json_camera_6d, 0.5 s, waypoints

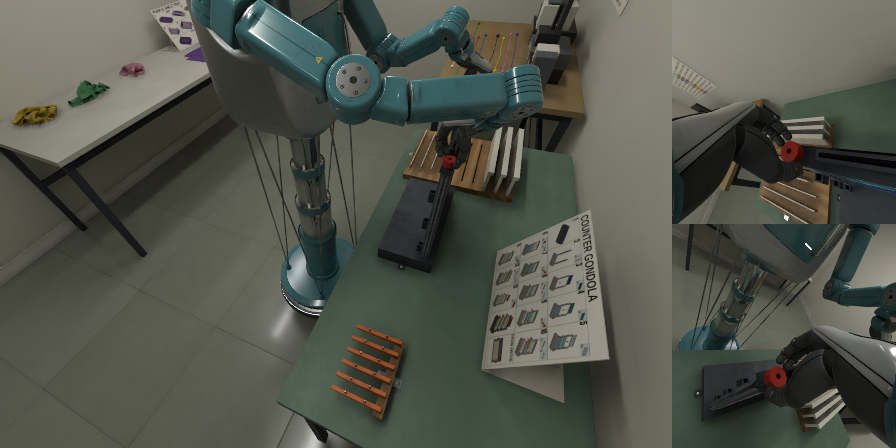R 272 -159 729, 6 67 74, -33 -69 64, 38, tips 15 20 124, 24 74 126, 7 73 125. L 410 -385 929, 6 68 73, -95 27 -17, 38, tips 15 -21 125, 24 -73 125, 7 -73 125. Base. Camera 1600, -5 -67 -74
{"right": {"position": [0.272, -0.159, 0.729], "rotation": [-0.942, 0.283, -0.181, -0.331, -0.689, 0.645], "gripper": 0.038, "thumb": [0.015, 0.020, 0.124], "index": [0.024, 0.074, 0.126], "middle": [0.007, 0.073, 0.125]}, "left": {"position": [0.410, -0.385, 0.929], "rotation": [0.309, 0.685, -0.660, -0.949, 0.266, -0.169], "gripper": 0.038, "thumb": [0.015, -0.021, 0.125], "index": [0.024, -0.073, 0.125], "middle": [0.007, -0.073, 0.125]}, "base": [0.000, 0.000, 0.000]}

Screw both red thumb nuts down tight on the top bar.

{"right": {"position": [0.273, -0.154, 0.733], "rotation": [-0.940, 0.285, -0.186, -0.335, -0.684, 0.648], "gripper": 0.038, "thumb": [0.015, 0.020, 0.124], "index": [0.024, 0.074, 0.126], "middle": [0.007, 0.073, 0.125]}, "left": {"position": [0.409, -0.382, 0.932], "rotation": [0.442, 0.648, -0.621, -0.895, 0.364, -0.257], "gripper": 0.037, "thumb": [0.015, -0.021, 0.125], "index": [0.024, -0.073, 0.125], "middle": [0.007, -0.073, 0.125]}, "base": [0.000, 0.000, 0.000]}
